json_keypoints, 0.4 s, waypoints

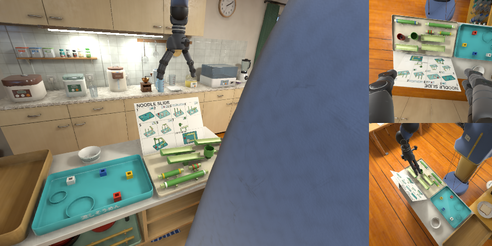R 791 -133 448, 0 1 -100, 0 100 1, 152, tips 0 -92 177, 15 90 178, -15 90 178. Base. Camera 36 239 595, 78 -44 -44, -47 -88 5
{"arm": {"points": [791.9, -133.3, 568.0, 791.4, -218.9, 447.6, 791.5, -46.6, 448.5], "thumb": [0.0, -91.8, 176.7], "index": [15.2, 90.1, 178.2], "middle": [-15.2, 90.1, 178.2]}, "base": [0.0, 0.0, 0.000]}

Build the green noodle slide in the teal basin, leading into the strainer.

{"arm": {"points": [789.9, -129.7, 570.1, 789.7, -215.8, 450.1, 789.8, -43.5, 450.2], "thumb": [0.0, -91.7, 176.7]}, "base": [-36.0, 4.7, 0.171]}
